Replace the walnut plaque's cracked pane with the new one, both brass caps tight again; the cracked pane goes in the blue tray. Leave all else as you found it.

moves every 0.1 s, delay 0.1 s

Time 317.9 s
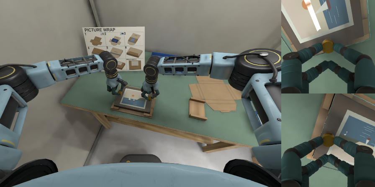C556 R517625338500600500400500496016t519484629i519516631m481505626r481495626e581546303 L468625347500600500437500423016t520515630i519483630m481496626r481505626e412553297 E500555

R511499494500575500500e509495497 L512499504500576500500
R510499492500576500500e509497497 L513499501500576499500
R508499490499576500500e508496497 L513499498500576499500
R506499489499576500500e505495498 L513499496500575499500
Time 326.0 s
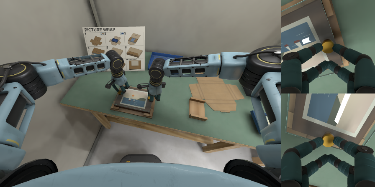C556 R522626333500600500497500600016t518484629i519516630m481504626r481495625e586543301 L474626348500600500424500565016t518515630i519483630m481496626r481505626e417554300 E500555

R500499492500549500500 L505499492500549500500
R500498494500540500500 L504499493500540500500
R500498495500530500500 L502498494500530500500
R500498496500522500500 L501498495500522500500
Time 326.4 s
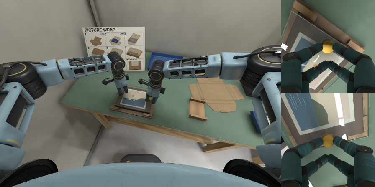C556 R521626331500600500550500586016t517484630i519516630m481504626r481495625e586543301 L476626345500600500469500595016t519515630i519483630m481496626r481505626e417553300 E500555

R500499497500513500500 L501498496500513500500
hold
Rt502531482i499456465
Ri499456465
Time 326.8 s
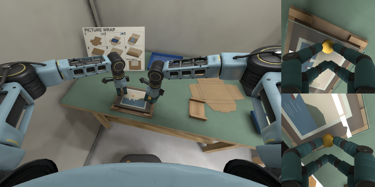C556 R521626330500600500562500578016t517484630i519516630m481504626r481495625e586543301 L476626344500600500483500599016t519515630i519483630m481496626r481505626e416553299 E500555

Ri498456465
R501498499i498456465
Rt501517493i499474487m500482490r500517490 Lt500483493i500527487m500518489r500482489
Rt499500500i500499500m500501500r500501500 Lt500500501i500499500m500499500r500499500
Rt500498500i500502500m500502500r500498500 Lt500502500i500498500m500498500r500502500
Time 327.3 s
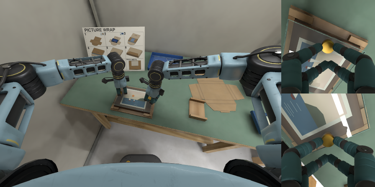C556 R521626330501600500562500578017t517483630i519516630m481505626r481495626e586543301 L476626344500600500483500599017t519516630i519483631m481495626r481505626e416553299 E500555

R501499499t500496500i500504500m500504500r500496500 L500499499t500504500i500496500m500496500r500504500
Rt501490500i500510500m500513502r500487502 Lt499510500i500490500m500486502r500514502
Rt501488500i500512499m500517503r500483503 Lt499513500i500488500m500483503r500517503
Rt501492501i500509500m500517504r500483504 Lt499509500i500492500m500483503r500517503
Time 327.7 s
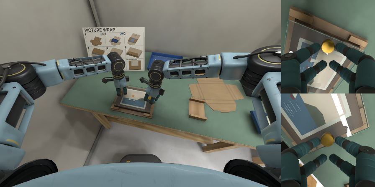C556 R521626330500600500563500578030t517476630i519523631m481513627r481487627e586543301 L476626345500600500484500599031t519523631i519476631m481487628r481513628e416553299 E500555

Rt501497501m500512503r500488503 Lt500503500i500497500m500488502r500512502
Rm500507502r500493502 Lm500493502r500507502
Rm500504501r500496501 Lm500496501r500504501
Rm500503500
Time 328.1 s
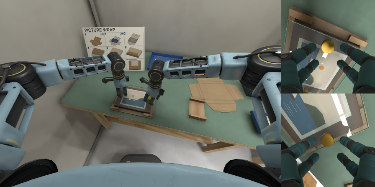C556 R521626330500600500563500578042t518470631i519529631m481527631r481473631e586543301 L476626345500600500484500599042t519529631i519471631m481472631r481527631e416553299 E500555

Rm500502500r500498500
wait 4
L499500499
hold
hold
hold
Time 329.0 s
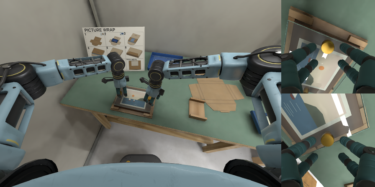C556 R521626330500600500563500578042t518470631i519529631m481529631r481471631e586543301 L476626345500600500484500599042t519529631i519471631m481472631r481528631e416553299 E500555

hold
R500487499 L500487498
R501474499502501501500 L499473498501501499500
R506458501508505504500e518478490 L493458497509505498500
R513449503516511508500e534472480 L485450496518510496500e462476481
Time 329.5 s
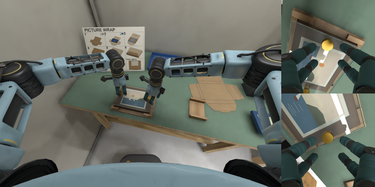C556 R521621330500600501563499577042t518470631i519529631m481529631r481471631e587541300 L475621344500600501485499599042t519529631i519471631m481472631r481528631e415552299 E500555

R522446506526518515500 L474451494531517495500e445478464
R527450507533522521500 L468456493540521494500
R526459506531521522500 L470465492539521496500
R520470504525516519500 L477474493532517497500
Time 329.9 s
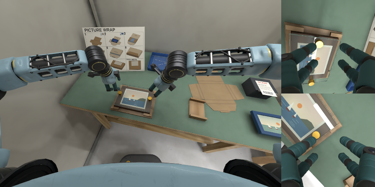C556 R528604334486594532578491561042t519470631i519529631m481529631r481471631e602533291 L467605344509593535502465594042t519529631i519471631m481472631r481528631e399545289 E500555

R512482503515510513500 L486485496520510499500
hold
hold
R501500501501500500500
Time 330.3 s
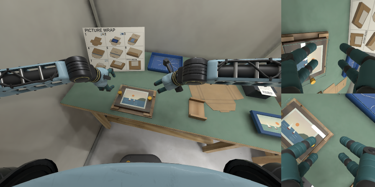C556 R531598336478584550586493551042t519470631i519529631m481529631r481471631e613535281 L462600344516583554512444582042t519529631i519471631m481472631r481528631e388546277 E500555

R500499499
R500499498
hold
hold
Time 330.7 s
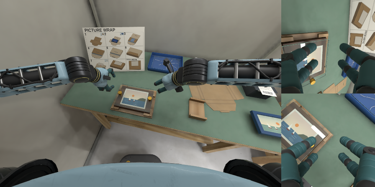C556 R531598335478584550586492551042t519470631i519529631m481529631r481471631e613535281 L462600344516583554512444582042t519529631i519471631m481472631r481528631e387546276 E500555

hold
hold
hold
hold
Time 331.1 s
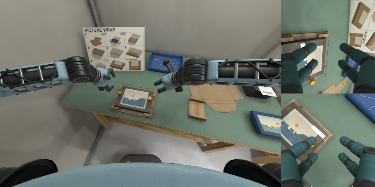C556 R531598335478584550586492551042t519470631i519529631m481529631r481471631e613535281 L462600344516583554512444582042t519529631i519471631m481472631r481528631e387546276 E500555

hold
hold
hold
hold
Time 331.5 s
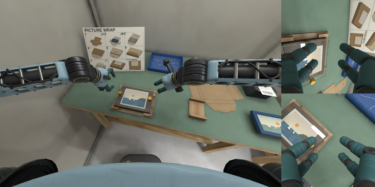C556 R531598335478584550586492551042t519470631i519529631m481529631r481471631e613535281 L462600344516583554512444582042t519529631i519471631m481472631r481528631e387546276 E500555

hold
hold
hold
hold
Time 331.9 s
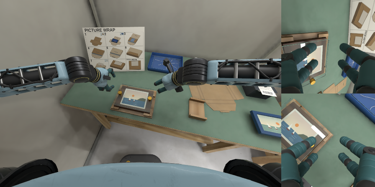C556 R531598335478584550586492551042t519470631i519529631m481529631r481471631e613535281 L462600344516583554512444582042t519529631i519471631m481472631r481528631e387546276 E500555

done
